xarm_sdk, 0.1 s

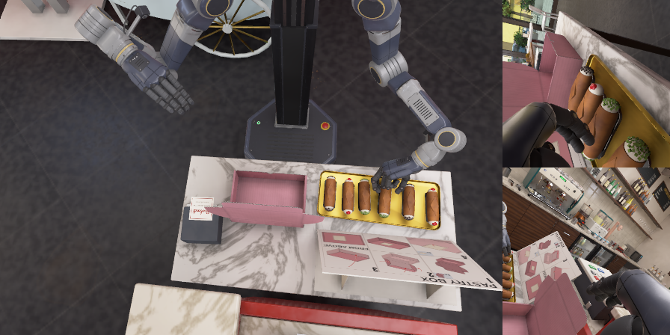R 360 -271 431, 24 35 -91, 52 74 42, 96, tips 15 -12 123, 21 106 124, 4 106 125, -13 107 122, -28 104 102. L 455 332 71, 57 -4 -82, 8 100 0, 43, tips 15 -18 124, 24 -76 125, 6 -76 125, -10 -40 66, -22 -39 60. Base. Camera 796 39 1195, -32 -12 -94, -10 99 -10
right.set_servo_cartesian([360.3, -270.7, 431.0, 155.1, -0.2, 145.1])
right.set_gripper_position(850)
right.move_thumb(15.0, -12.1, 123.0)
right.move_index(21.1, 105.7, 124.2)
right.move_middle(4.0, 106.4, 125.3)
right.move_ring(-12.5, 106.7, 121.6)
right.move_little(-28.1, 104.4, 102.2)
left.set_servo_cartesian([455.1, 332.3, 71.3, 179.7, 35.1, 175.5])
left.set_gripper_position(379)
left.move_thumb(15.3, -18.1, 123.9)
left.move_index(23.6, -75.8, 124.9)
left.move_middle(6.1, -76.0, 125.0)
left.move_ring(-9.9, -40.2, 66.1)
left.move_little(-21.6, -39.2, 59.8)
base.move(0.0, 0.0, 0.0)

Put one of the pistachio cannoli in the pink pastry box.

right.set_servo_cartesian([360.3, -270.3, 431.1, 155.1, -0.1, 145.1])
right.move_thumb(14.9, -12.0, 123.1)
right.move_index(21.1, 105.6, 124.3)
right.move_ring(-12.6, 106.7, 121.6)
left.set_servo_cartesian([459.4, 332.3, 61.3, 179.7, 35.0, 174.5])
left.set_gripper_position(380)
left.move_thumb(15.3, -18.5, 124.1)
left.move_index(23.7, -75.4, 125.1)
left.move_middle(6.0, -75.0, 125.0)
left.move_ring(-10.0, -39.9, 66.4)
left.move_little(-21.3, -39.2, 60.0)
